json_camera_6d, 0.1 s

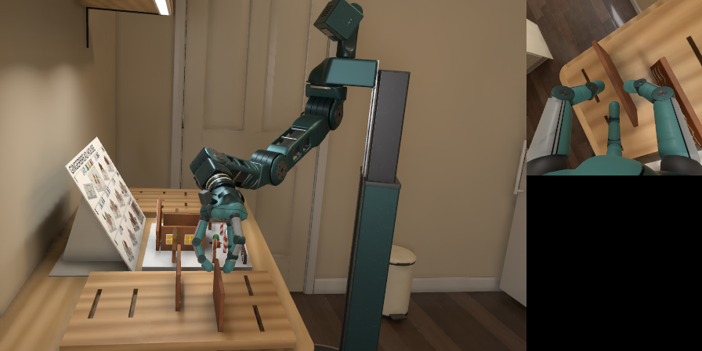R -84 182 969, -1 96 -29, -65 21 73, 34, tips 0 -25 153, 22 12 153, -22 13 152. Base. Camera 513, 7 -97 -22
{"arm": {"position": [-0.084, 0.182, 0.969], "rotation": [-0.762, -0.196, -0.618, -0.648, 0.214, 0.731], "gripper": 0.034, "thumb": [0.000, -0.025, 0.153], "index": [0.022, 0.012, 0.153], "middle": [-0.022, 0.013, 0.152]}, "base": [0.000, 0.000, 0.000]}

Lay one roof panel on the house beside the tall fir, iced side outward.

{"arm": {"position": [-0.083, 0.202, 0.963], "rotation": [-0.757, -0.200, -0.622, -0.653, 0.220, 0.725], "gripper": 0.034, "thumb": [0.000, -0.026, 0.153], "index": [0.021, 0.012, 0.153], "middle": [-0.022, 0.012, 0.152]}, "base": [0.000, 0.000, 0.000]}
